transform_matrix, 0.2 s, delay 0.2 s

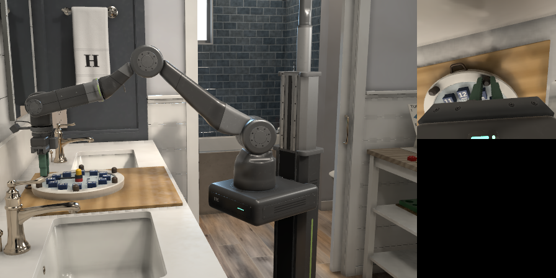R 655 -369 957, 1 0 -100, -52 -86 0, 17. Base. Camera 1070 1091 1315, -59 -79 -17, -80 60 0
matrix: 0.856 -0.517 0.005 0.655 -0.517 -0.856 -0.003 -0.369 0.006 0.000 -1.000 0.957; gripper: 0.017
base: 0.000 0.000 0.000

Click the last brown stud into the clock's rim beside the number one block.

matrix: 0.856 -0.517 0.001 0.655 -0.517 -0.856 0.000 -0.369 0.001 -0.001 -1.000 0.955; gripper: 0.032
